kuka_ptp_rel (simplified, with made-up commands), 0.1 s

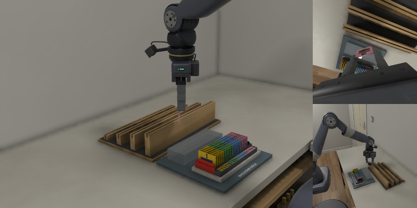R joints -4 42 78 0 60 -43, 561 39 146, 1 0 -100, 73 -68 0, 49. Torso joints 540. Base. Camera -107 641 458, 75 -58 -33, -62 -78 -3

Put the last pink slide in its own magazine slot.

PTP_REL {A1 1.04, A2 -1.19, A3 2.21, A4 0.09, A5 -0.96, A6 -5.06}
GRIP(44.3)
